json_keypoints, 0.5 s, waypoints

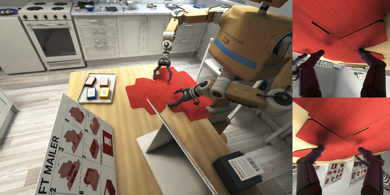R 480 -111 864, 30 60 -74, -78 60 17, 92, tips 0 -55 146, 0 54 147. L 487 101 864, 40 -54 -74, 66 73 -17, 91, tips 0 54 146, 0 -54 147. Base. Camera 859 628 1465, -25 -67 -70, -96 28 6
{"right": {"points": [443.8, -183.6, 953.2, 523.7, -145.2, 854.7, 436.1, -77.6, 874.0], "thumb": [0.0, -54.7, 146.3], "index": [0.0, 54.3, 146.7]}, "left": {"points": [439.1, 165.5, 953.3, 523.8, 141.4, 854.6, 450.1, 60.3, 873.9], "thumb": [0.0, 53.7, 146.3], "index": [0.0, -54.2, 146.6]}, "base": [0.0, 0.0, 0.000]}

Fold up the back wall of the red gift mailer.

{"right": {"points": [434.8, -184.1, 948.9, 506.2, -140.4, 850.1, 430.5, -82.2, 869.1], "thumb": [0.0, -50.2, 146.9], "index": [0.0, 53.7, 146.3]}, "left": {"points": [430.6, 166.5, 948.4, 512.4, 139.5, 848.8, 441.2, 61.1, 870.3], "thumb": [0.0, 50.9, 146.4], "index": [0.0, -54.6, 146.2]}, "base": [0.0, -0.7, -0.001]}
